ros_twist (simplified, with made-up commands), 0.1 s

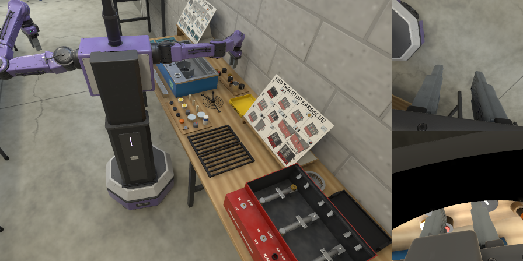R 335 -754 98, 0 0 -100, -98 -21 0, 36. L 340 460 316, 0 0 -100, 82 57 0, 40. Base. Camera -1130 -112 1052, 66 -18 -73, -21 -98 5

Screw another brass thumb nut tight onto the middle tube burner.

right_twist: {linear: {x: 0.001, y: -0.003, z: -0.026}, angular: {x: 0.00, y: 0.00, z: 0.00}}
right_gripper: {position: 0.036}
left_twist: {linear: {x: 0.000, y: 0.000, z: 0.000}, angular: {x: 0.00, y: 0.00, z: 0.00}}
left_gripper: {position: 0.040}
cmd_vel: {linear: {x: 0.000, y: 0.000}, angular: {z: 0.00}}
